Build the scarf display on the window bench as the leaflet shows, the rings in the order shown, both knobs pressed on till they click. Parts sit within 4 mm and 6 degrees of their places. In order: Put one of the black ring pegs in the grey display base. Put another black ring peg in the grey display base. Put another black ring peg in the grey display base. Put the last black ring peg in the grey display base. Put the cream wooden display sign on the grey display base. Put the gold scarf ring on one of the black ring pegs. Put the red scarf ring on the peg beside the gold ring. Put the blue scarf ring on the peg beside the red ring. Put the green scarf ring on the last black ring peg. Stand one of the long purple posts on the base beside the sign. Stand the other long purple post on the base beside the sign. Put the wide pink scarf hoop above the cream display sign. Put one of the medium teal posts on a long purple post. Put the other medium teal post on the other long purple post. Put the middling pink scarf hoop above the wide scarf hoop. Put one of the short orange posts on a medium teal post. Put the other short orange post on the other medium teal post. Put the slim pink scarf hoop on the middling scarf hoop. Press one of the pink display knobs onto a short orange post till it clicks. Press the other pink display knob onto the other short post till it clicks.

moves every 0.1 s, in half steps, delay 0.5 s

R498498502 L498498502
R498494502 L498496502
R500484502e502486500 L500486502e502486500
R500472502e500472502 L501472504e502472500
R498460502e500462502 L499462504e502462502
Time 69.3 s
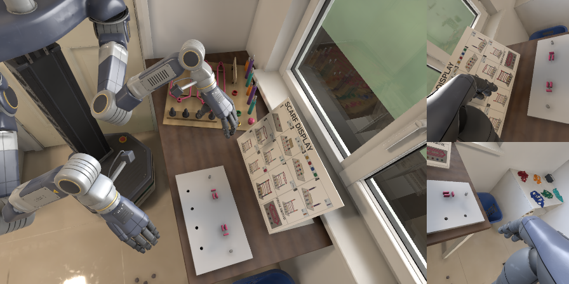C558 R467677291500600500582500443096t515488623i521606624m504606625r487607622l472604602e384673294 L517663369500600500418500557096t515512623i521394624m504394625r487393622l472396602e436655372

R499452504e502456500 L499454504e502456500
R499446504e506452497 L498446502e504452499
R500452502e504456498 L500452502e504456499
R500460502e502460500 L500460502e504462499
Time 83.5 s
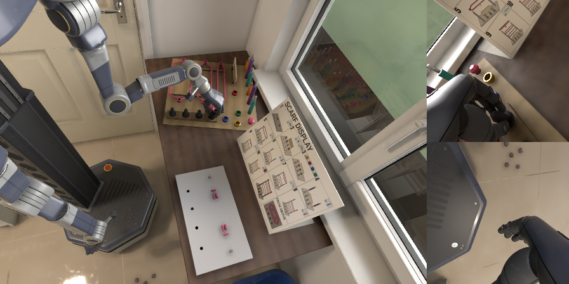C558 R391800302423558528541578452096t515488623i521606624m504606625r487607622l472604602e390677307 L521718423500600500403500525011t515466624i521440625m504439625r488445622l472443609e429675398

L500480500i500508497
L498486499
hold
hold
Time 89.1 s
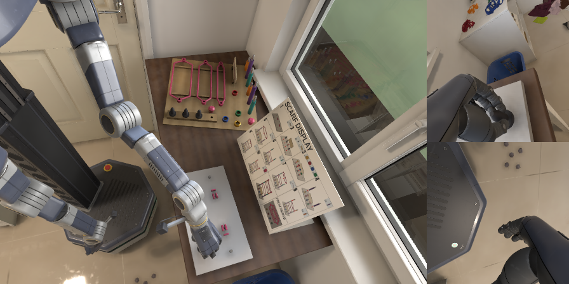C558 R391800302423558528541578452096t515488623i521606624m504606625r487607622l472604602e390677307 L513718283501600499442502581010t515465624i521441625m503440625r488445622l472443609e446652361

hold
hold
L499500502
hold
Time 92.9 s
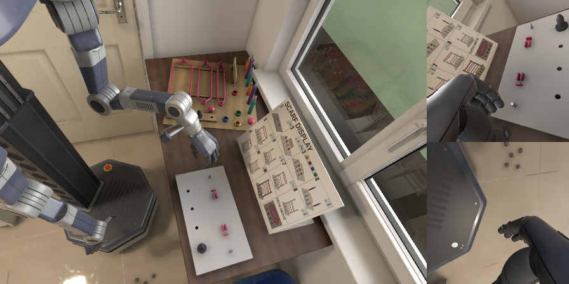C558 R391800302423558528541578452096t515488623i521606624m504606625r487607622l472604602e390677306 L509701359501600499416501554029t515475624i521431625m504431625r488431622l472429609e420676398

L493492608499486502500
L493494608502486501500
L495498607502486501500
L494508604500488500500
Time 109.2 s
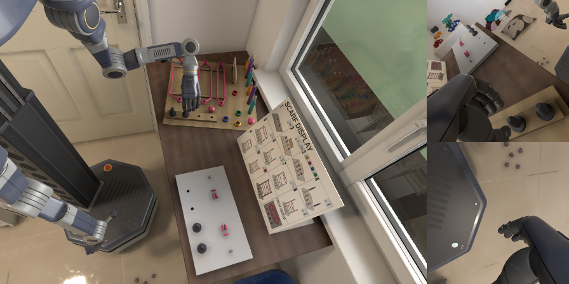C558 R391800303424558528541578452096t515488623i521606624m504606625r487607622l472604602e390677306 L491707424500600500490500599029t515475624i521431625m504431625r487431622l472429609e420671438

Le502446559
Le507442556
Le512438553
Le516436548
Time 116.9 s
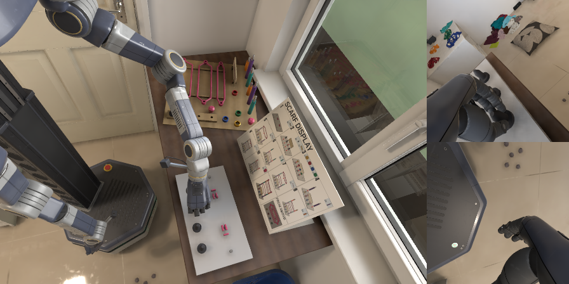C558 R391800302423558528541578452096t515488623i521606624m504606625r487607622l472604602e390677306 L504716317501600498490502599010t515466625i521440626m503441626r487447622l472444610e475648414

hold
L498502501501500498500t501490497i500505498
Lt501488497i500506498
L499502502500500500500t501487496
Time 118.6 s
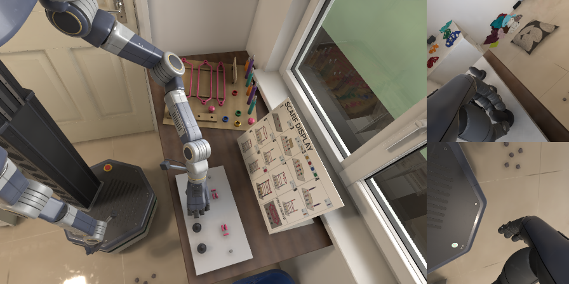C558 R391800302423558528541578452096t515488623i521606624m504606625r487607622l472604602e390677306 L504719317502600498490502599016t515468625i522437625m504438626r487443622l472441610e474650413

L499472502
L497450503i500499500r500499500l500499500e515480514
L493438519500504500500e514476531
L488436542500506500500e505482549
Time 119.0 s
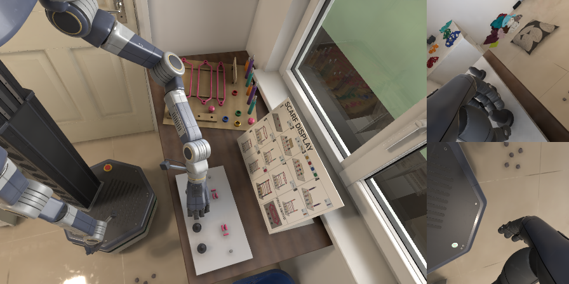C558 R391800303423558528541578452096t515488623i521606624m504606625r487607622l472604602e390677306 L504719317502600498490502599027t515474625i521432625m503432626r487433621l472431610e474650413

L481454569500508500500e491492570
L475474591501512502500
L474486599501514502500
L472492600500514500500
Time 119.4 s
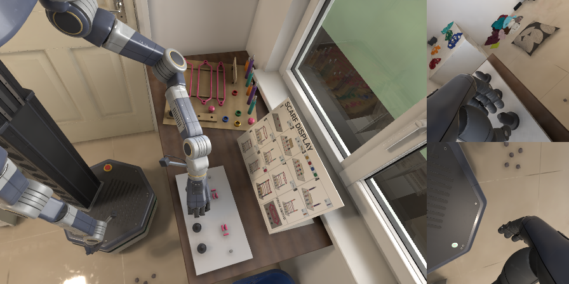C558 R391800303423558528541578452096t515488623i521606624m504606625r487607622l472604602e390677306 L503710319502600498491502600028t515475625i521432625m503432626r487431621l472429610e476646418

L472494600502514501500e453496578
Re501500498 L472494600501516502500e454490574
L474494601501516502500e450490569
L473494603501516502500e445488563
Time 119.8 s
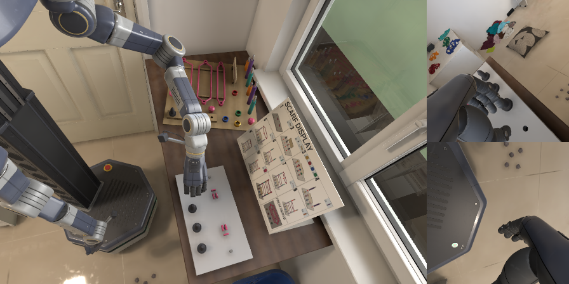C558 R391800303423558528541578452096t515488623i521606624m504606625r487607622l472604602e390677307 L499703337502600498499502600028t515475625i521431625m503432626r487431621l472429610e471646435

Re501500498 L471492602501516502500e444486559
L472492600502516501500e443484555
Re499500502 L474494601502516501500e443480548
L474494601501516502500e442478544
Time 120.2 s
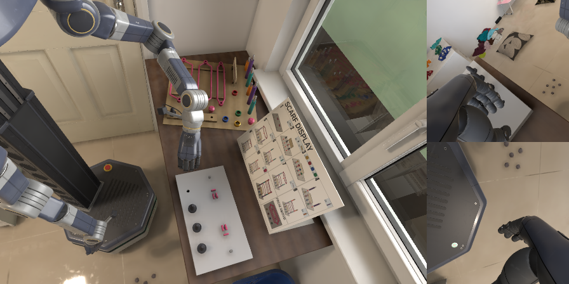C558 R391800303423558528541578452096t515488623i521606624m504606625r487607622l472604602e390677306 L494702357502600498509502600028t515475625i521431625m503432626r487431621l472429610e463646448

L474494601502514501500e443476540
L474494599502514501500e445476534
L474492601501514502500e446474530
L474494601499514502500e449474525
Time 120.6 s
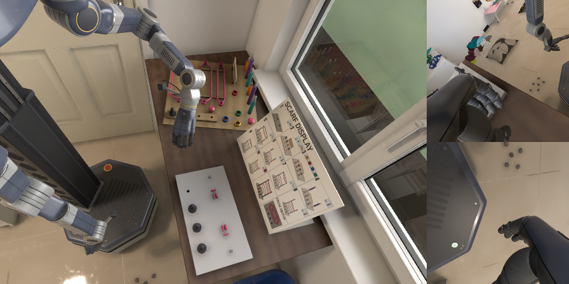C558 R391800303424558529541578452096t515488623i521606624m504606625r487607622l472604602e390677307 L488700379501600499521501598028t515475625i521431625m503432626r487431621l472429610e449643462

L475506597500514500500e453478520
L477518589502512501500
L484534558
L491544524502504501500
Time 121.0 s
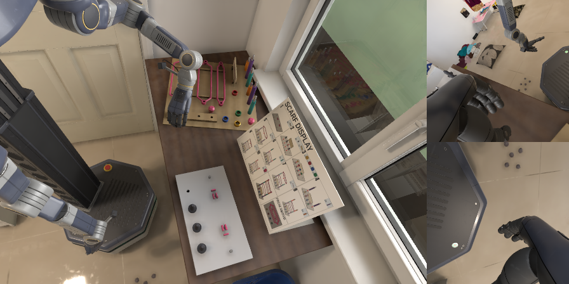C558 R391800303423558528541578452096t515488623i521606624m504606625r487607622l472604602e390677306 L482699402501600499531500595028t515475625i521431625m503432626r487431621l472429610e435638471

L496530507
hold
hold
hold
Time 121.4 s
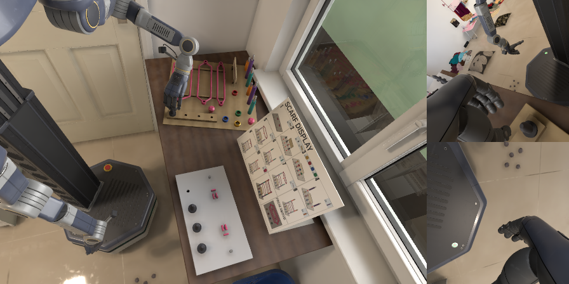C558 R391800303423558528541578452096t515488623i521606624m504606625r487607622l472604602e390677306 L477701422500600499540501592028t515475625i521431625m503432626r487431621l472429610e424633476

L498516499
L498532499
L499536498
L499534498e508510494
L498532499
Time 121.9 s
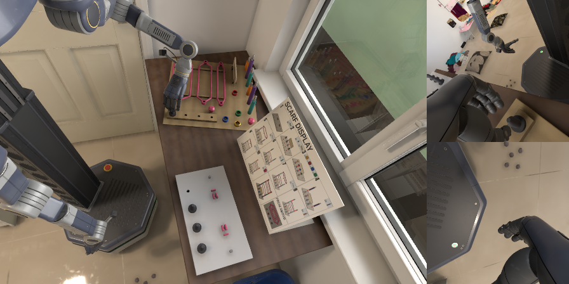C558 R391800303423558528541578452096t515488623i521606624m504606625r487607622l472604602e390677306 L476707424500600500541500591028t515475625i521431625m503432626r487431621l472429610e423636475

L498528499
L496516499
L496504499
hold
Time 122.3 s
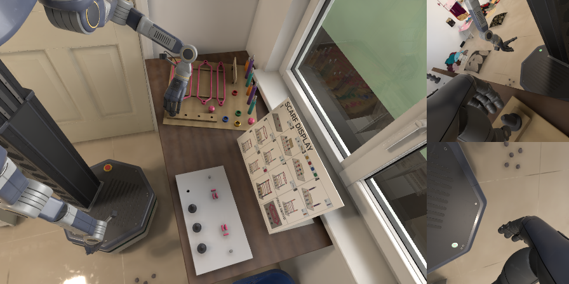C558 R391800303423558528541578452096t515488623i521606624m504606625r487607622l472604602e390677306 L476713424500600500541500591028t515475625i521431625m503432626r487431621l472429610e424639473

Lt500494500i500504500m501505500r500504500l500504500
Li500505500m501506500r500505500l500505500
Lt500494500i500505500m500506500r500505500l500506500
Lt500494500i500505500m500506500r500505500l500506500
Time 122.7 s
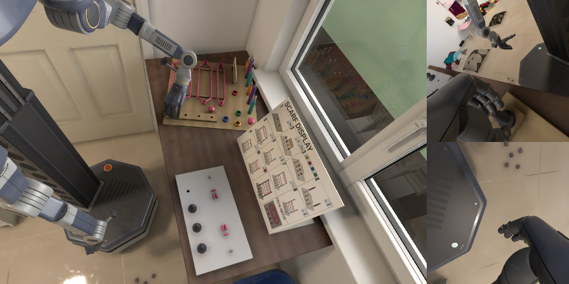C558 R391800303423558528541578452096t515488623i521606624m504606625r487607622l472604602e390677306 L476719424500600500541500591028t515475625i521431625m503432626r487431621l472429610e425640472

Lt500495500i500505500m500506500r500505500l500506500
Lt500494500i500505500m500506500r500505500l501506500
Lt500497499i500501500m500502499r500507500l501506500
L498500499502500501500t501492497i500503499m500502498r500506500
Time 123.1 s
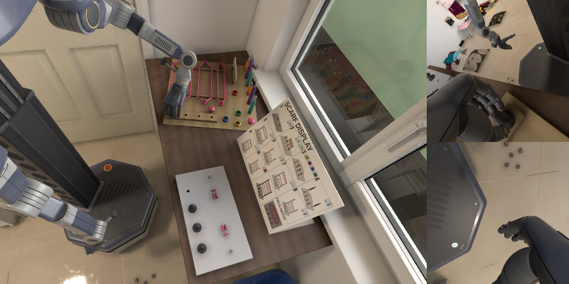C558 R391800303423558528541578452096t515488623i521606624m504606625r487607622l472604602e390677306 L476719424500600500541500591019t515470625i521435625m504437626r487435621l472433610e425640472

Lt501487496i500505498m500503498
Lt501485495i500507497m500504498
L498498499
L498492499i499508498m500505498r500501500l500501500
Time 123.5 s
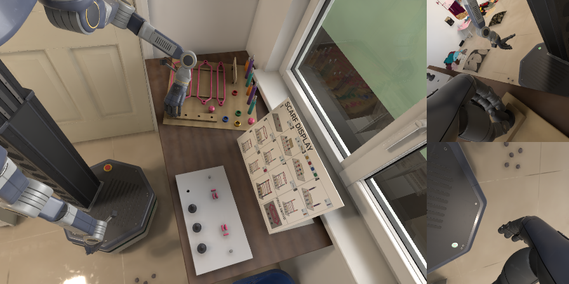C558 R391800303423558528541578452096t515488623i521606624m504606625r487607622l472604602e390677306 L476718424500600500541500591012t515467626i521439626m504442627r487441622l472440610e425640472

L499484498m501506498
L499480498t500490497i499508498
L498480499
L498488499m500505498
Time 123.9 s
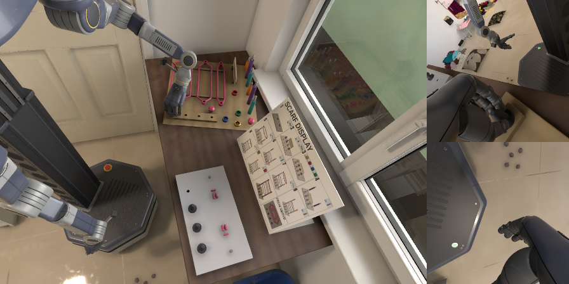C558 R391800303423558528541578452096t515488623i521606624m504606625r487607622l472604602e390677306 L476719424500600501541500591010t515465624i521439625m504441626r487446622l473444610e425640472

Lt501489497
L498498499
hold
L499494498t501488496
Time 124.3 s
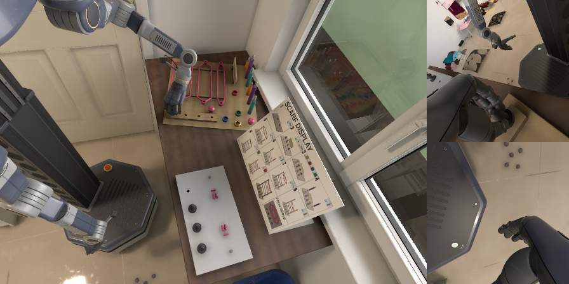C558 R391800303423558528541578452096t515488623i521606624m504606625r487607622l472604602e390677306 L476715424500600501541500591010t515465624i521439626m504441626r487447622l473444610e424639473

L502476486500494500500
L507460469500488500500
L512464441500480500500e508498500
L517476416498474499500e519510493
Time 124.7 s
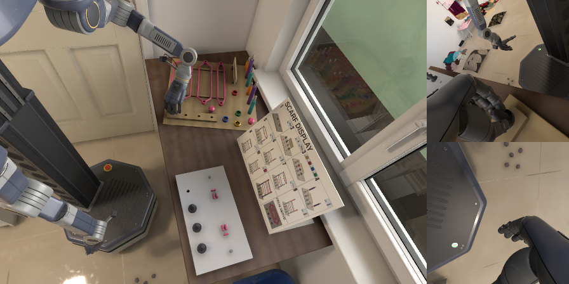C558 R391800303423558528541578452096t515488623i521606624m504606625r487607622l472604602e390677306 L476715424500600501541500591010t515465625i521439626m504441626r487447622l473445610e424639473

Re499500502 L521486402498472499500
L522492400498470499500
L521494402500468500500
L521496402500466500500
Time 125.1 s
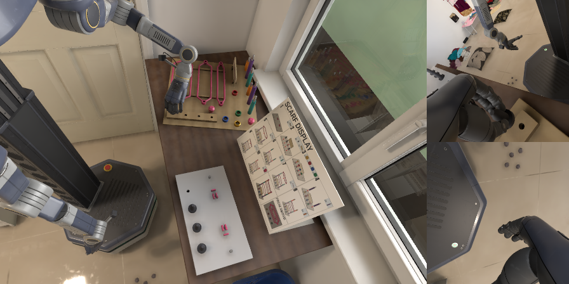C558 R391800303423558528541578452096t515488623i521606624m504606625r487607622l472604602e390677306 L478708417500600501532500595010t515465624i521439626m504441626r487447622l473445610e425638473

L523496403498466499500
L523496403498466499500
L521496402498464499500
L522496400498464499500
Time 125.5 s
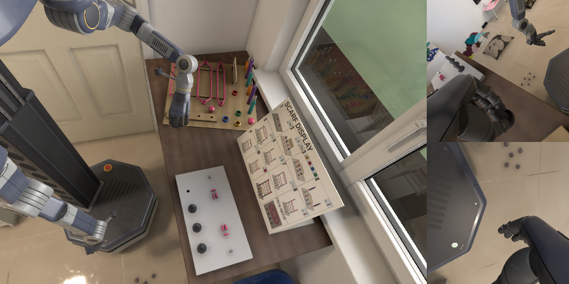C558 R391800303423558528541578452096t515488623i521606624m504606625r487607622l472604602e390677306 L483706395499600500510500600010t515465624i521439626m504441626r487447622l473445610e432643469

L523496403498466499500
L523496403501468498500t500488496i500509497m501506497
L523496403501468498500
L523502405498468499500e533532420
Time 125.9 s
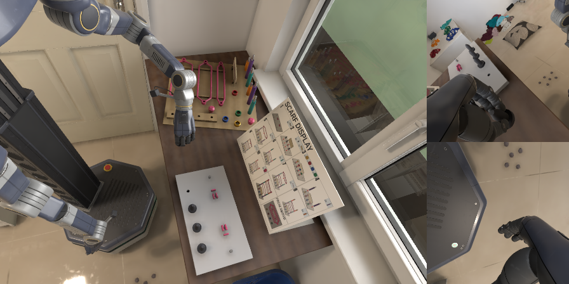C558 R391800303423558528541578452096t515488623i521606624m504606625r487607622l472604602e390677306 L488706376499600499487501599010t515465624i521439626m504441626r487447622l473445610e438648463

L522514408498470499500e531526419
L518526420501474498500e524520424
L510540451501484498500
L503546482501492498500
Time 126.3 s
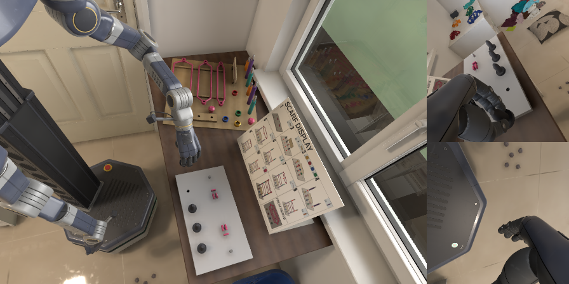C558 R391800303423558528541578452096t515488623i521606624m504606625r487607622l472604602e390677306 L494705354499600498462502592010t515465624i521439626m504441626r487447622l473445610e447657449

L501530498
hold
hold
Lt502487496m500505498
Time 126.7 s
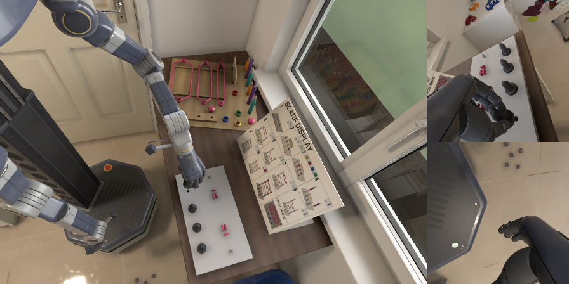C558 R391800302423558528541578452096t515488623i521606624m504606625r487607622l472604602e390677306 L498710334499600497443502582010t515465624i522440625m505441626r487447622l473445610e454663430

L500500500
L502502501499498498500
L504504501
L501508502501500498500
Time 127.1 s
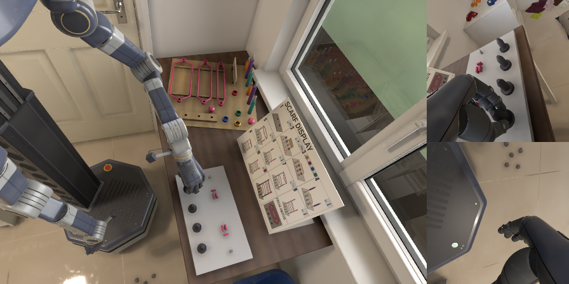C558 R391800303423558528541578452096t515488623i521606624m504606625r487607622l472604602e390677306 L499714334500600497442502581010t515465624i522440625m505441626r487447622l473445610e453665428

L498508499
L498510499
L498510501
L498510501
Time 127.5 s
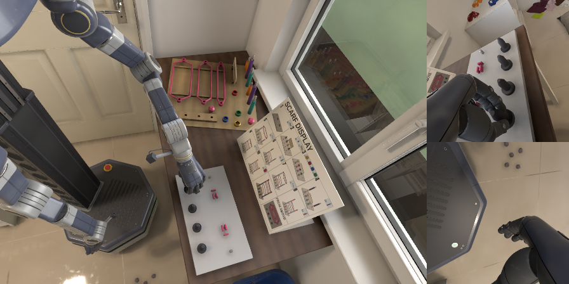C558 R391800303423558528541578452096t515488623i521606624m504606625r487607622l472604602e390677306 L499715334501600497441503581010t515465625i522440626m504441626r487447622l473445610e452665428

L499510502
L500508500
L498508499
hold
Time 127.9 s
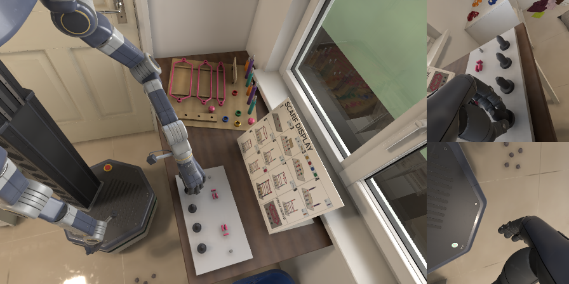C558 R391800303423558528541578452096t515488623i521606624m504606625r487607622l472604602e390677306 L499717334501600497442503581010t515465625i522440626m504441626r487447622l473445610e452665428

L498498499
L499500502
L499500502
hold
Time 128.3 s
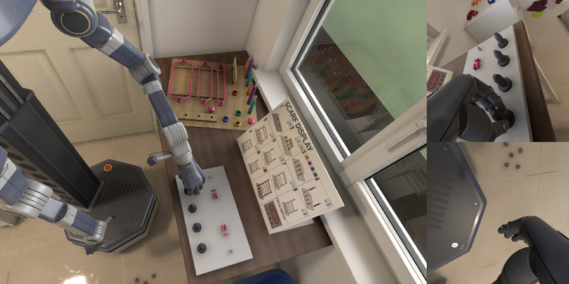C558 R391800303423558528541578452096t515488623i521606624m504606625r487607622l472604602e390677306 L500719334501600497442503581010t515465625i522440625m504441626r487447622l473445610e451666428

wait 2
Li499508497
Lt501494498i499504499m500502499
Lt500501500i500499500m500499500
Lt500502500i500498500m500498500r500498500l500498500
Lt500503500i500497500m500497500r500496500l500496500
Lt500504500i500496500m500496500r500495500l500495500
Lt500507500i500493500m500492500r500492500l500489500
Li500496500m500494500r500491500l500492500
Lr500491500l500493500
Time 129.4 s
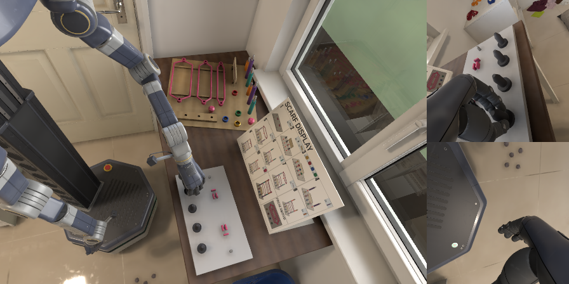C558 R391800303423558528541578452096t515488623i521606624m504606625r487607622l472604602e390677306 L499719334501600497442503581011t516466625i521439626m504441626r487447622l473445610e451666428

Ll500496500
hold
L498482499
L499454502t500498500i499502500m500502500r500501500l500501499
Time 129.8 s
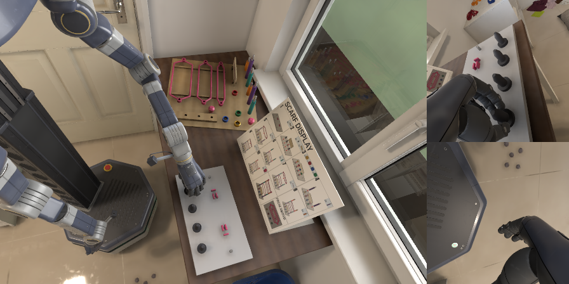C558 R391800303423558528541578452096t515488623i521606624m504606625r487607622l472604602e390677306 L500719334501600497442503581024t515472625i522433626m504434626r487439621l473435610e451666428

L501438517500498500500t500496499m500502499r500503500l500503499
L504436538500494500500t500491498i500504499m500503499
L509452565500490500500t500497499i500502499m500501499l500501500e480496540
L512474591502486501500t500495499i500504499m500502500e461498551
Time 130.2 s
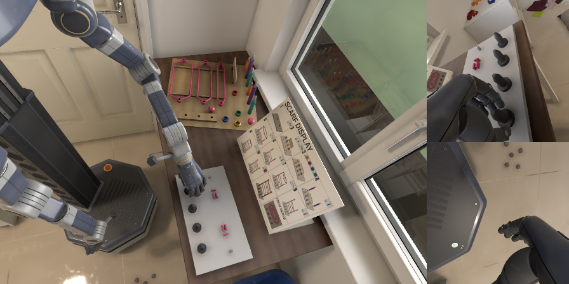C558 R391800303423558528541578452096t515488623i521606624m504606625r487607622l472604602e390677306 L499719334501600497442503581028t515475625i522432626m504432626r487432621l473430610e451666428

L514490606502484501500t501492498i500505499m500502499e448500554
L516496606499484502500t501491498m500502500e444496553
L516500606499484502500t499506502i500497501m500499501e447492549
L516500606502482501500m500499501
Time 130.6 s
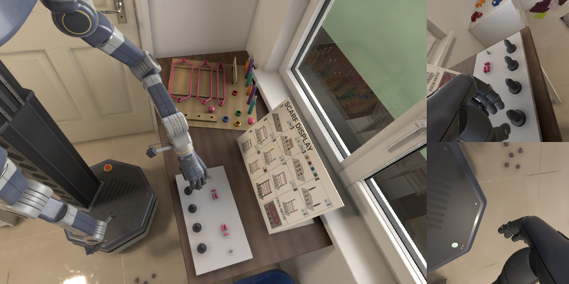C558 R391800302423558528541578452096t515488623i521606624m504606625r487607622l472604602e390677306 L500707338501600497440503580021t515470624i521434625m504434625r487434621l473433609e451665431

L516498606502482501500t499508502
L516498606501482502500
L515500608501482502500
L516500606502482501500
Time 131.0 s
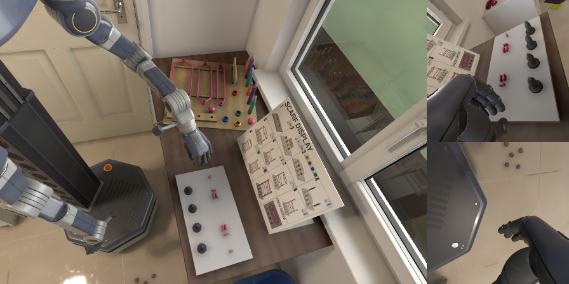C558 R391800303423558528541578452096t515488623i521606624m504606625r487607622l472604602e390677306 L504704363502600497430503571008t516461622i521440624m504436624r487435621l473433609e437664446

L516498606502480501500
L516498606500480500500e471476529
L514498606500482500500
L514498606502482501500
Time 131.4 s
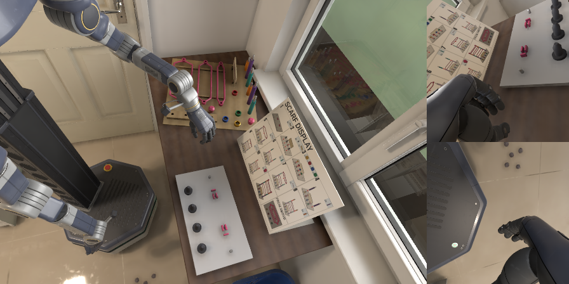C558 R391800303423558528541578452096t515488623i521606624m504606625r487607622l472604602e390677306 L508704387501600498420502560020t515470624i521435625m504435625r487435621l473433609e426660454

L516498604502482501500
L516498606502482501500
L516498606500482500500
L514498606500482500500e497480518
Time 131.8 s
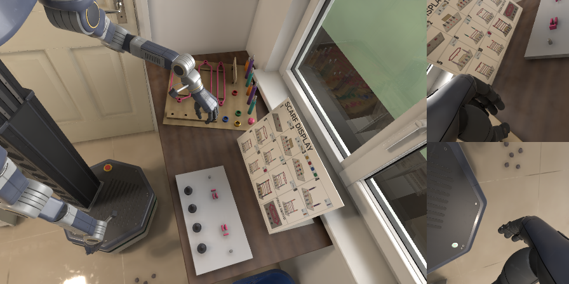C558 R391800303423558528541578452096t515488623i521606624m504606625r487607622l472604602e390677306 L511704408501600498413502549020t515471624i521435625m504435625r487435621l473433609e420657459

L514498606502484501500e503478519
L516496606502484501500e508480517
L513498593500486500500e511482513
L511498578500490500500
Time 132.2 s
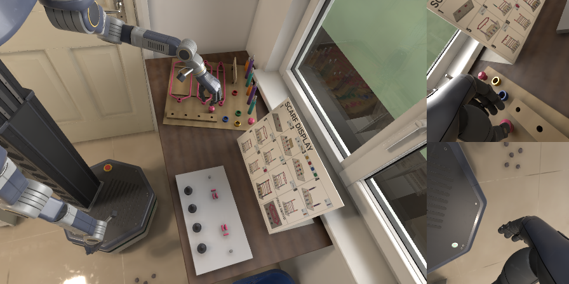C558 R391800303423558528541578452096t515488623i521606624m504606625r487607622l472604602e390677306 L515704432501600499407501537020t515471624i521435625m504435625r487435621l473433609e416653463

L506498552502494499500
L501496519
hold
L497498497500500500500
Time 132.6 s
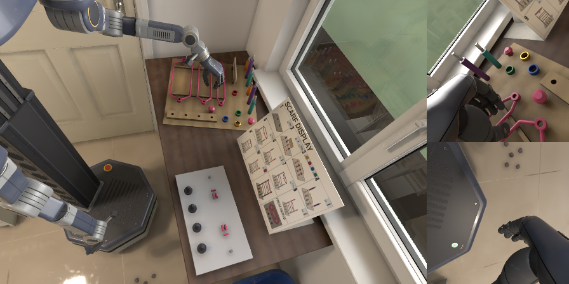C558 R391800303423558528541578452096t515488623i521606624m504606625r487607622l472604602e390677306 L519703456500600499403500524020t515471624i521435625m504435625r487435621l473433609e417648467

hold
L498498499
hold
B501500500
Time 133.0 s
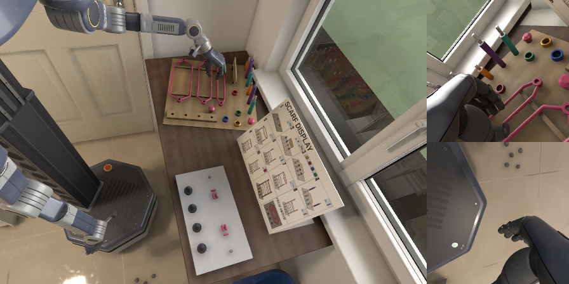C558 R391800303423558528541578452096t515488623i521606624m504606625r487607622l472604602e390677306 L521703468501600500402501519020t515471624i521435625m504435625r487435621l473433609e418646469

B510501500
L499498498 B524503499
B537504499
B544505499
B543505499
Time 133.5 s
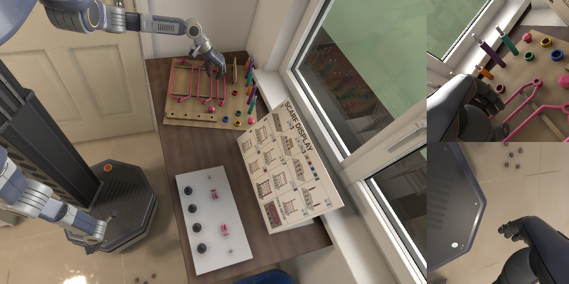C558 R391800303423558528541578452096t515488623i521606624m504606625r487607622l472604602e390677306 L521703468501600499402501519020t515471624i521435625m504435625r487435621l473433609e418646469

B536504499
B523502499
hold
hold
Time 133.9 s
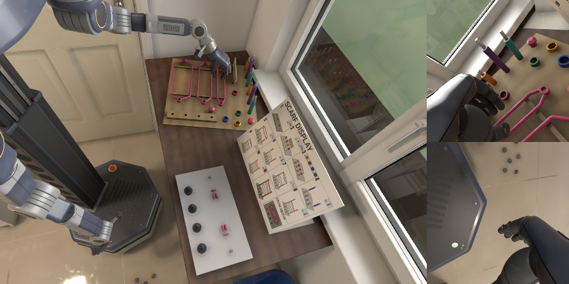C558 R399800302424558528541577452096t515488623i521606624m504606625r487607622l472604602e399677305 L529703467501600499402501520020t515471624i521435625m504435625r487435621l473433609e428646468

hold
hold
hold
hold
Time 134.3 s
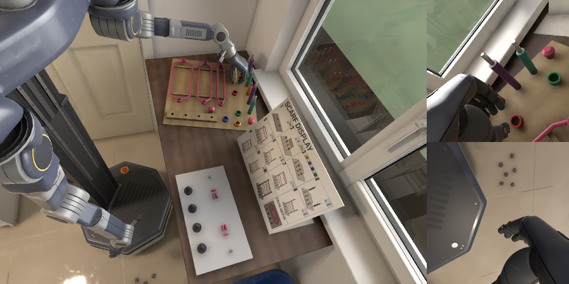C558 R416800300423557529540578452096t515488623i521606624m504606625r487607622l472604602e415677303 L548704465500600499402500520020t515471624i521435625m504435625r487435621l473433609e444646466

hold
hold
L496470507500498500500
L500444521500496500500
